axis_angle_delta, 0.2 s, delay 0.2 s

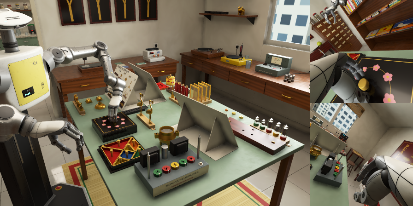R 574 -346 311, 38 18 -91, 82 38 42, 27, tips 15 29 134, 25 72 136, 6 72 135, -11 73 131. L 413 276 82, 2 -14 -99, -17 98 -14, 43, tips 14 -21 134, 25 -80 136, 6 -80 136, -11 -81 131. Base. Camera 1044 -920 784, -25 88 -41, 96 27 -2

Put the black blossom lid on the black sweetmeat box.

right position: 0.0 0.0 0.0; gripper: 2.7; thumb: 0.0 0.0 0.0
left position: -0.1 0.0 -0.6; rotation: 0.94 -0.34 0.01 0.1; gripper: 4.2; thumb: 0.1 -0.2 0.0; index: 0.0 0.2 0.0; middle: 0.0 0.1 0.0; ring: 0.0 0.1 0.0
base: 0.0 0.0 0.0
